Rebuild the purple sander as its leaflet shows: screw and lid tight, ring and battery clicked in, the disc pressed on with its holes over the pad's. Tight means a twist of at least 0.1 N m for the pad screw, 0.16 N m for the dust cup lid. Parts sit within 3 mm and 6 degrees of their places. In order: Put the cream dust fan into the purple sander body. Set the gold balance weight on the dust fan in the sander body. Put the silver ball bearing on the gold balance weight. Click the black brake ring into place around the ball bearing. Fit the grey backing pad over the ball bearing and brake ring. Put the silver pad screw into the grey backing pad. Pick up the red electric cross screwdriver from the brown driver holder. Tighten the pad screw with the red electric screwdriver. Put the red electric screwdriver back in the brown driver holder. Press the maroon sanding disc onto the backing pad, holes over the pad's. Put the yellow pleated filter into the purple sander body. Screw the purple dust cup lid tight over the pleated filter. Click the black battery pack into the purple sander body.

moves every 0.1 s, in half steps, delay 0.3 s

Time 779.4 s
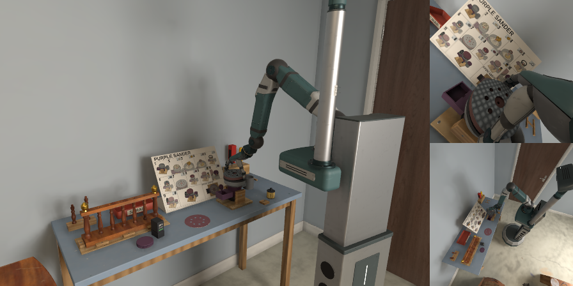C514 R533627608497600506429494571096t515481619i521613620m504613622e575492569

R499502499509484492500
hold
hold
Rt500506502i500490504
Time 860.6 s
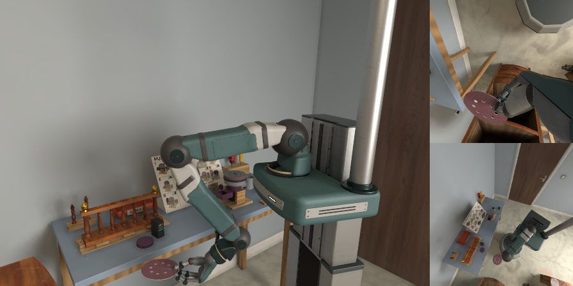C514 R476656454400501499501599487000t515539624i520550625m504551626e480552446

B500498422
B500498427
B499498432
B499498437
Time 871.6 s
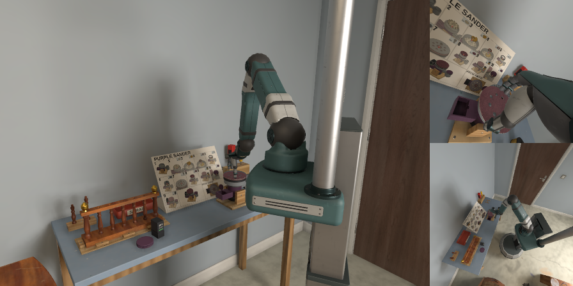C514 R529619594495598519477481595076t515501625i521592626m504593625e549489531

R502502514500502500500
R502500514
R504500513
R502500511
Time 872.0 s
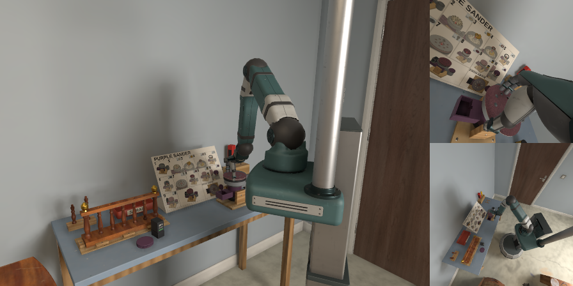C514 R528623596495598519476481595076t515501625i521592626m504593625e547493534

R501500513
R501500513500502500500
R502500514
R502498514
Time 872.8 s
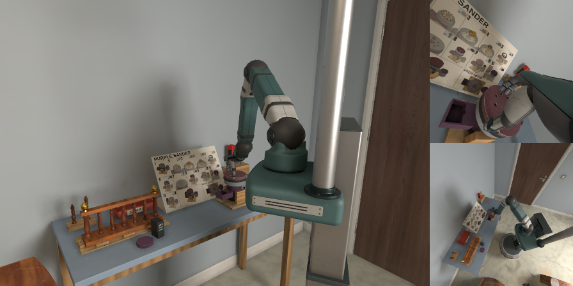C514 R528623601496598518477481596076t515501625i521592626m504593625e548494535

R521488532480506496500
R528498540473508494500
R525502534476506495500
R513500518
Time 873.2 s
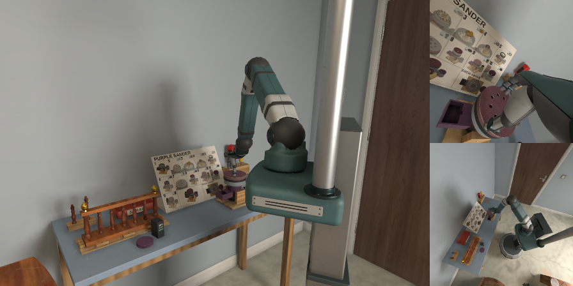C514 R530620603497599513479487597076t515501625i521592626m504593625e549492534

hold
R501498499500500500500
hold
R501500501
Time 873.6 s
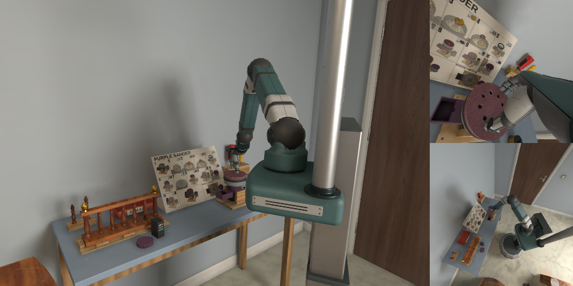C514 R534620608500600500482500598076t515501625i521592626m504593625e551493535

R500508500
R500520500
R500528500
R499526501
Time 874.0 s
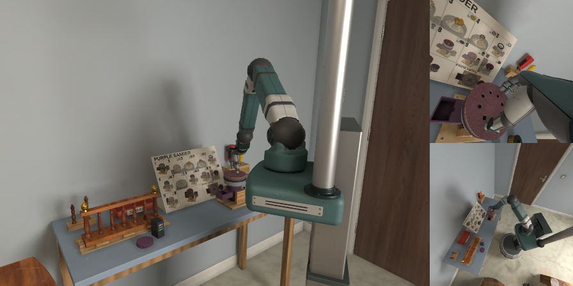C514 R534620608500600500482500598076t515501625i521592626m504593625e551493535

R499520499
R500520497
Ri500501500
hold
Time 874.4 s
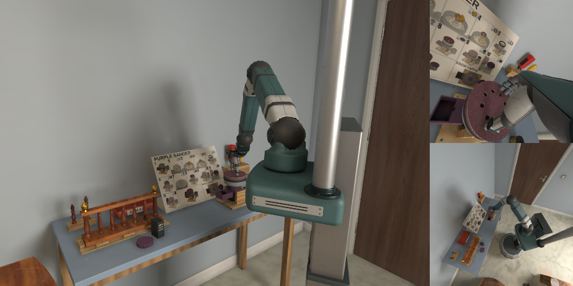C514 R534624608500600501482499598075t515501624i521592626m504591625e551495537

Rt501501500m500503501
R500512497
R500496497
R500476497m501503502
R499456499m501502501
R499456499m500499500
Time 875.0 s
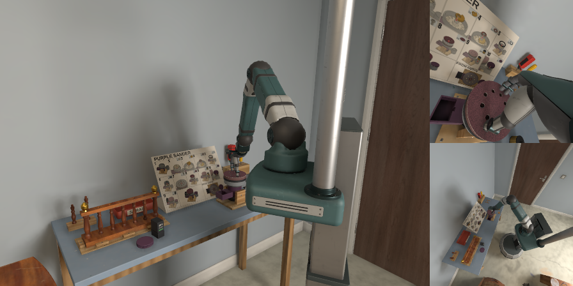C514 R534623608500600501482499598075t515501624i521592626m504591625e551495537

hold
R500496500
hold
hold
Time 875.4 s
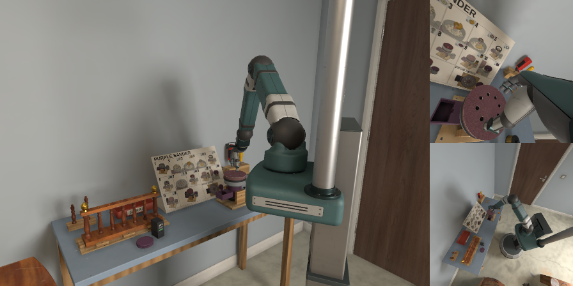C514 R534616608500600500482500598076t515501624i521592626m504593626e552490533

hold
hold
Rt500498500i499502500m500494499
Rt499494500i497506500m500476491
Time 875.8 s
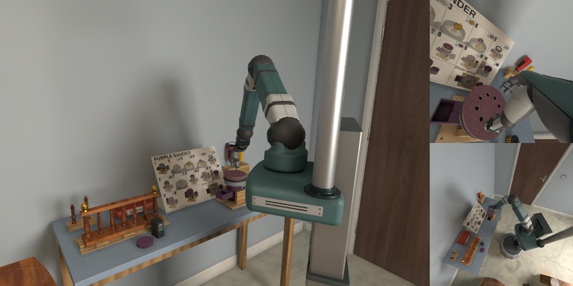C514 R534616608500600500482500598076t515501624i521592626m504593626e552490533

Rt500490499i496510499m501456470
Rt500489499i495510498m502461455
hold
hold
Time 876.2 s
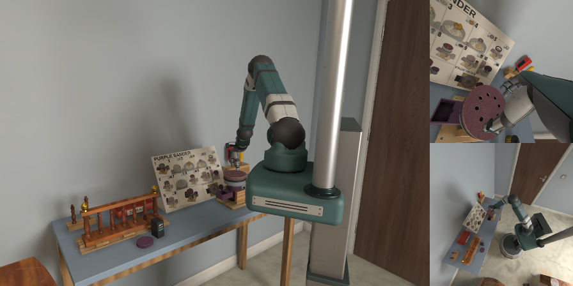C514 R534616608500600500482500598074t515497624i519597626m504575620e552490533

Rm500498493
Rm500500495
hold
hold
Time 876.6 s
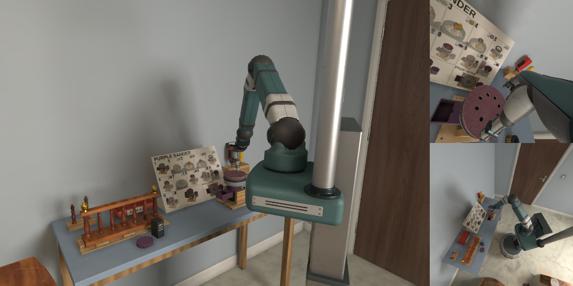C514 R534616608500600500482500598071t515488623i515605624m506544579e552490533

R521484505500504500500t500506501i500494501
R547472514500510500500t500517502i500483502
R580488522500516500500i500484501
R601516528500520500500t500512500i500487500
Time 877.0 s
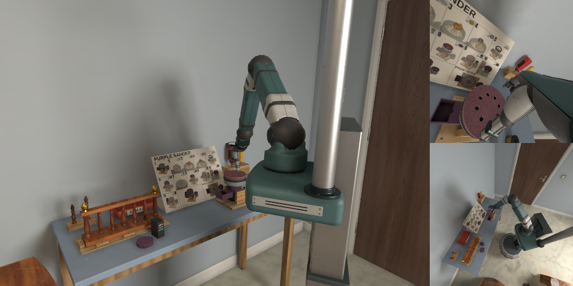C514 R534616608500600500482500598071t515488623i515605624m506544574e552490533

R609538531500522500500t500509500i500489500
R610546532500522500500t500510499i500488500
R610552530500520500500t500511500i500488500
R609558528501518499500t500510500i500488500
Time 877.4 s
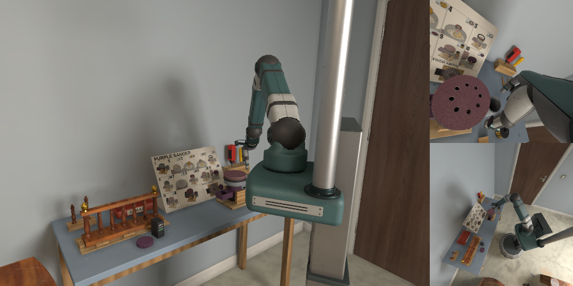C514 R551616613500600500494500600044t515506625i515586625m506544574e558490534

R605566526501518499500t500510500i500495500
R598568525500518500500t500509500i500495500
R577564519500514500500t500503499i500493499
R555554513501508499500t502518495i503477493m500500498
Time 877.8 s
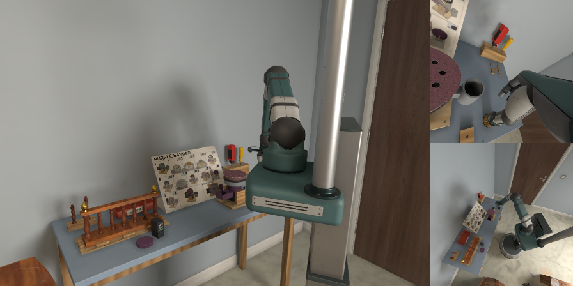C514 R573627619500600500508500600024t515518625i515571626m506544574e569500540

R529532506t500506499i500494499m500499500
Rt501518495i502487495m500500498
R503500500t499493502i498513503m500500501
Ri498512503
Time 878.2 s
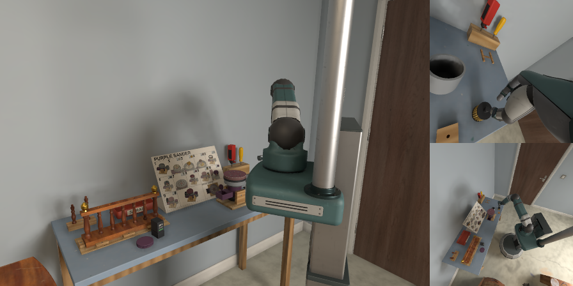C514 R587639623500600500517500599003t516532622i517555622m506544573e577512546

R500504500t499489503
R500524500
R500544500
R500550500
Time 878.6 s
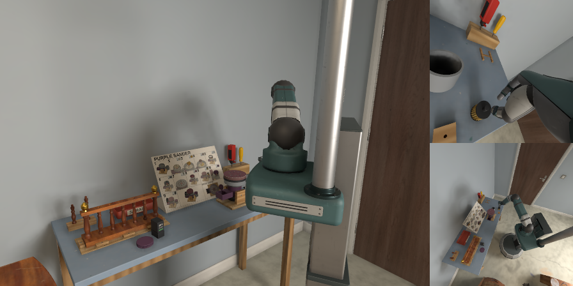C514 R587640623500600500517500599010t515529624i515565625m506544574e578514546

R500544500
R500538500
R500530500
R500518500
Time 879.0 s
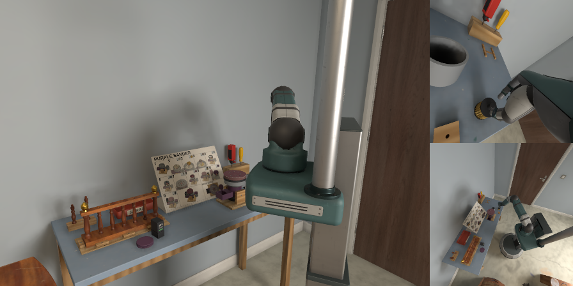C514 R587648623500600500517500599014t515526624i515567625m506544574e578520548

hold
hold
Rt500505500i500496500
hold
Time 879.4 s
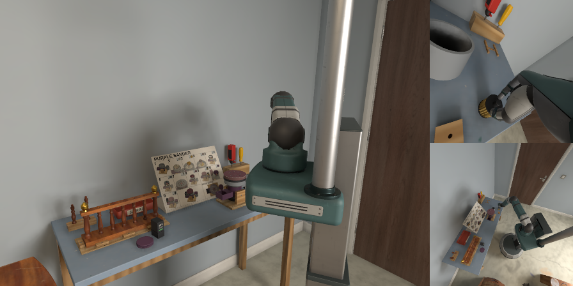C514 R587654623500600500517500599014t515526624i515567625m506544574e578525550

Rt500505500i500495500
Rt500504500i500495500
Rt500504500i501495500
Rt500504500i501495500
Rt500501500i500499500
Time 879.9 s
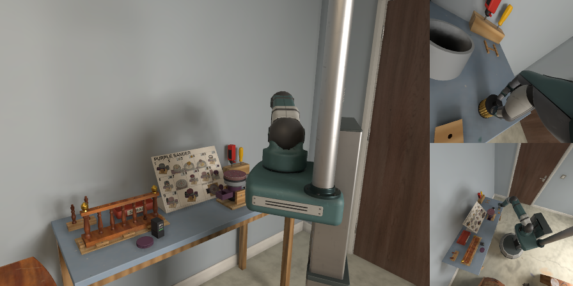C514 R587654623500600500517500599007t515531624i515563625m506544574e578525550

Rt501505498i501495498m500500499
Rt501510496i501490496m500500497
Rt501513496i502487496
Ri502489496m500500497
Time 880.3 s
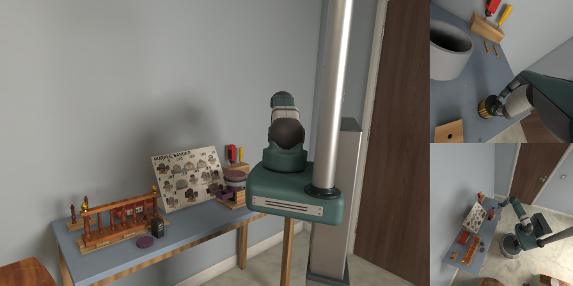C514 R587653623500600500517500599003t515533625i516559626m506544574e578525550

Ri502489496m500500497
Rm500500497
Rm500500497
hold
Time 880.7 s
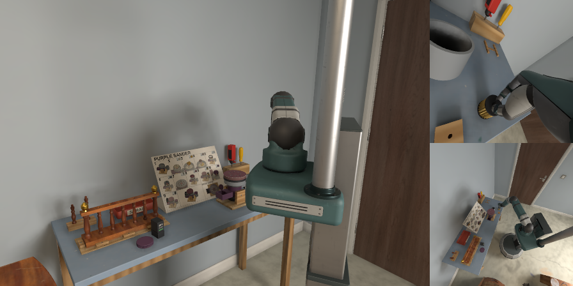C514 R587654623500600500517500599001t515534624i516558625m506544571e578525550

Rm500500497
R500492500
R500480500m500500497
R499460499
R496440498
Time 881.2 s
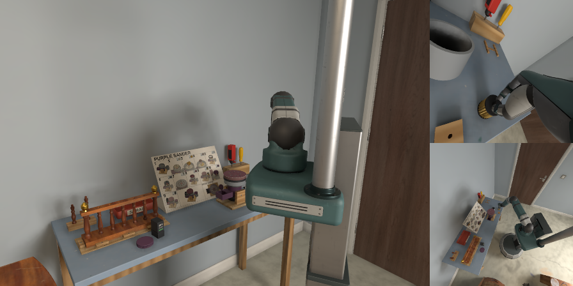C514 R587654623500600500517500599001t515534624i516558625m506544567e578525550

R490416501m500501498
R482400500500496500500
R467394500500494500500
R453400502497492500500
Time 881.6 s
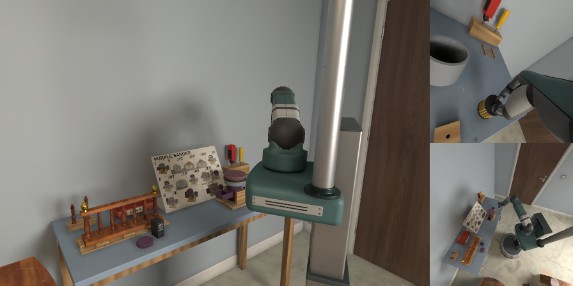C514 R587646623500600500517500599001t515534624i516558625m506544564e578519548

R435414502497488500500
R419430503500484500500
R401458504500482500500
R395484503500482500500
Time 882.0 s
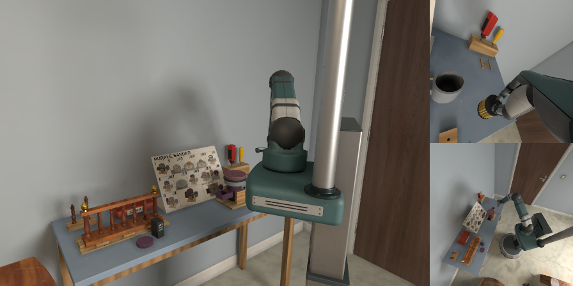C514 R581625623500600500513500599002t515535624i516558625m506545563e574502541

R416512503500484500500
R443528503500490500500
R472524501
R489510499
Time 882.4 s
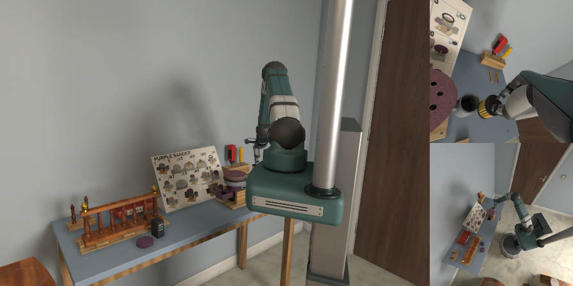C514 R562615624501600500501500600002t515535624i516558625m506545562e565495538

hold
R499500499500500500500
hold
R501508504497504503500
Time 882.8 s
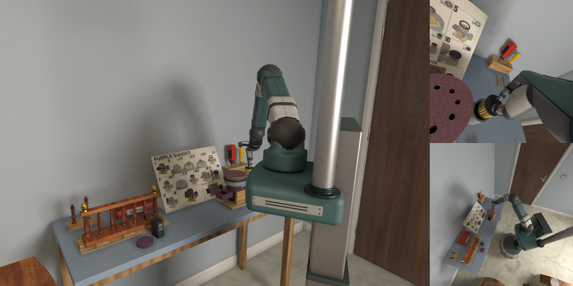C514 R555619624500600500496500600002t515535624i516558625m506545562e562498540

R503516506494510505500
R503518506494508505500
R501514504
R500512500
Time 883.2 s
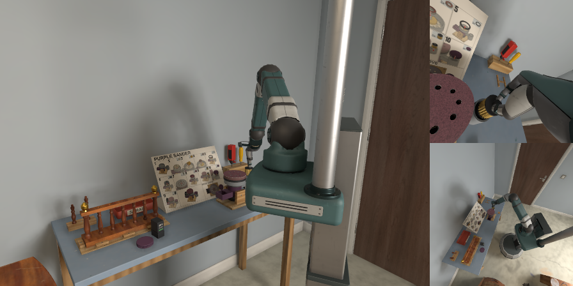C514 R555620624500600500497500600002t515535624i516558625m506545562e562499540

R500510500t502512496
R500508500
hold
hold
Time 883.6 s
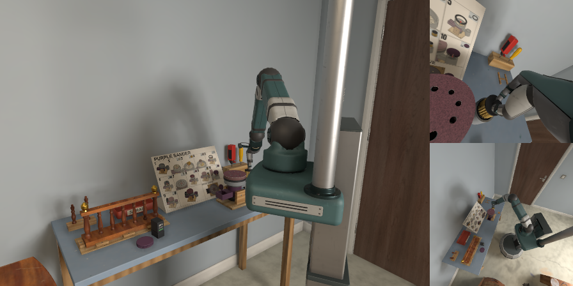C514 R555623625497600497501503600002t515535624i516558625m506545562e562502542

hold
hold
R500514500
R500530500
R501538499
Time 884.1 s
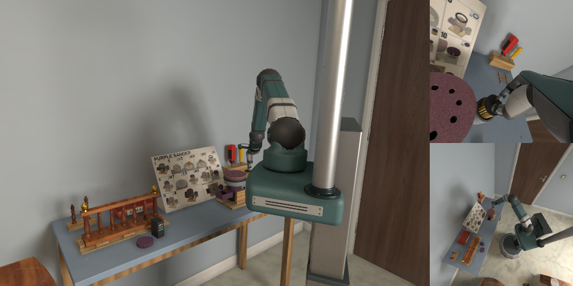C514 R555624625497600497501503600002t516535624i516558625m506545562e562502542

R500538500
R500536500
R500534500
R500528500
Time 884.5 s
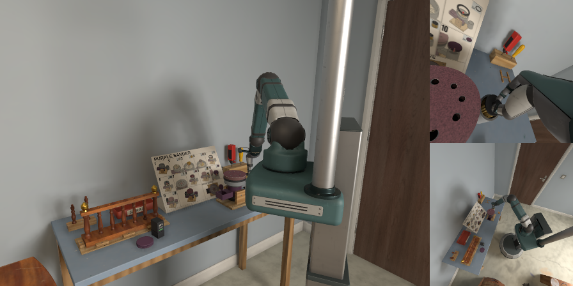C514 R555630625497600497501503600002t516535624i516558625m506545562e562506544

R501520499
R500508500
hold
hold
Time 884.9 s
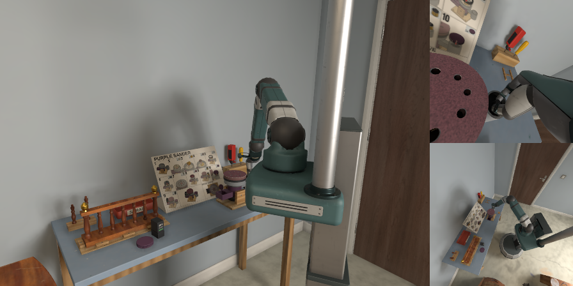C514 R555637625497600497501503600002t516535624i516558625m506545562e562511547

hold
Rt501506498i501494498
Rt500501500i500499500
Rt500498500i500502500
Rt500496500i500504500
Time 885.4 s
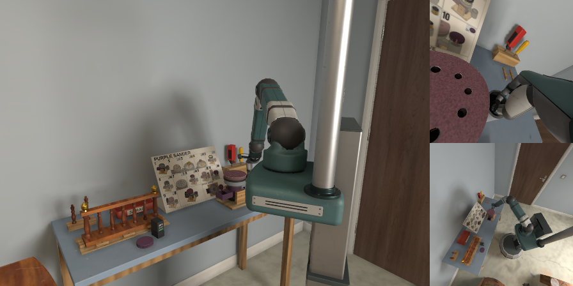C514 R555637625497600497501503600002t516535624i516558625m506545562e562512547

hold
Ri499504500
Ri499505501
Ri499505501
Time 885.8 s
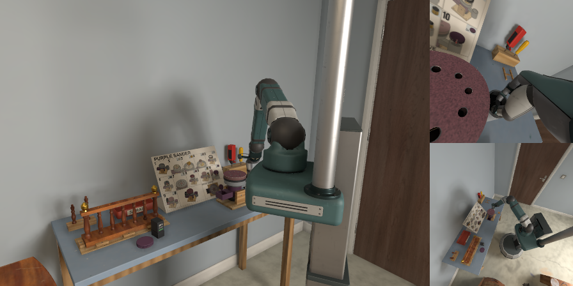C514 R555637625497600497501503600006t515531624i516559625m506545562e562512547

R501494501i499506501
R501484501i499506501
R501466501i499506501
R500448500
R500436500i500501500m500499503
R500430500t500499500i500499500m500498507
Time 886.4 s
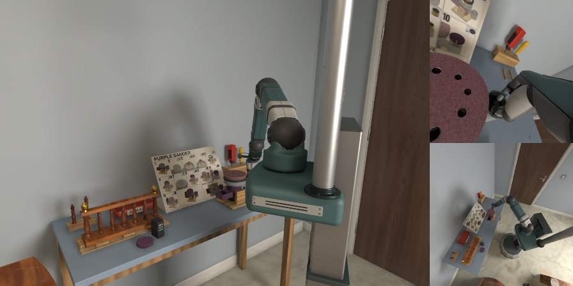C514 R555636625497600497501503600009t516530624i516563625m506545562e562511546

R500444500i500498500m500499508
R500470500m500500505
Rm500501504
Rm500500502
